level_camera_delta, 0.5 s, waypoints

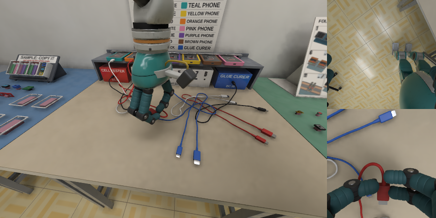R -18 185 204, 0 100 0, -62 0 -79, 7, tips 0 -12 129, 12 10 129, -12 15 131. L -401 -235 -157, 0 100 0, 70 0 72, 126, tips 0 75 145, 12 -74 147, -12 -74 147. Base. Head -46 39. Camera 255, 0 63 78, 100 0 0

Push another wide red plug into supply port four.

R505493515500600500493t500515490i500489494m500485492 L500500500 E501500
